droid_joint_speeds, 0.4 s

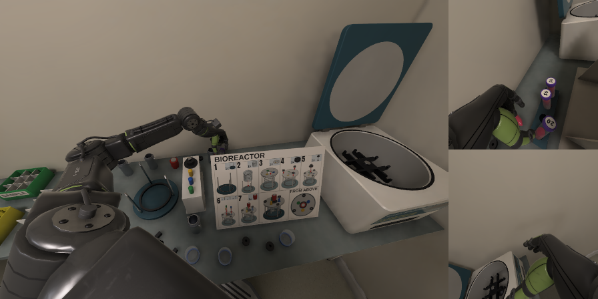R joints 25 95 30 140 -104 104 -36, 353 -376 1313, 85 21 -49, 16 -98 -15, 96, tips 15 -12 123, 21 106 124, 4 106 125, -13 107 122, -28 104 102. L joints 46 64 -46 102 72 -60 34, 508 288 965, -9 -32 -94, -100 5 7, 31, tips 15 -15 124, 15 -79 126, 7 -43 74, -10 -40 66, -22 -39 59. Torso joints 459. Base. Head 30 44. Camera 93 41 1432, 63 36 -69, 50 -87 0

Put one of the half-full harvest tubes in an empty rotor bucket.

[0.00, 0.00, 0.00, 0.00, 0.00, 0.00, 0.00, 0.00, 0.000, 0.000, 0.000, 0.000, 0.000, 0.000, 0.000, 0.000, 0.000, 0.000, 0.000, 0.000, 0.000, 0.000, 0.000, -0.04, -0.11, -0.01, -0.13, 0.34, 0.02, -0.53, 0.68, 0.000, 0.000, 0.000, 0.000, 0.000, 0.000, 0.000, 0.000, 0.000, 0.000, 0.000, 0.000, 0.000, 0.000, 0.000, 0.000, 0.000, 0.000, 0.000, 0.00, 0.00]
